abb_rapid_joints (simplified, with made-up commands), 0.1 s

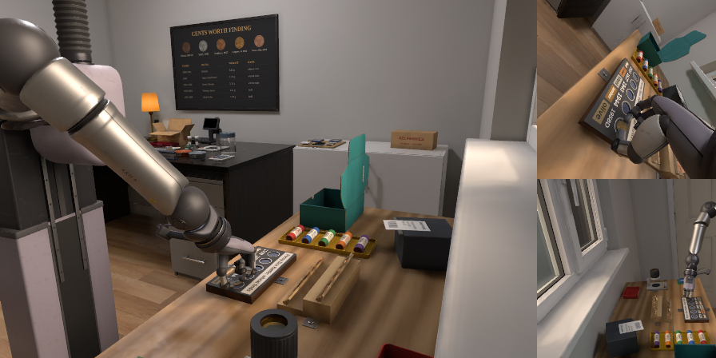R joints 109 38 29 104 -23 -5 -75, 470 -92 775, 11 -3 -99, 35 94 1, 7, tips 15 25 91, 15 52 92, 5 38 54, -9 36 48. Torso joints 749. Base. Camera 750 -662 1130, -35 91 -23, 94 35 -2
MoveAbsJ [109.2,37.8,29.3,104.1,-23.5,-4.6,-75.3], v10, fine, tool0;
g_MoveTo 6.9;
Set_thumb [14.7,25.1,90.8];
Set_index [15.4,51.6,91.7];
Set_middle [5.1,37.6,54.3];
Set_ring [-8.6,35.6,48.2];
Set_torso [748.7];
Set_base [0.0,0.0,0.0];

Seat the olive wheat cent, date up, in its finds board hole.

MoveAbsJ [109.7,37.2,28.6,104.7,-23.3,-3.8,-75.0], v30, fine, tool0;
g_MoveTo 0.0;
Set_thumb [15.3,29.2,89.3];
Set_index [15.1,48.7,89.8];
Set_middle [5.2,37.7,54.3];
Set_ring [-8.6,35.6,48.1];
Set_base [0.1,0.2,0.0];
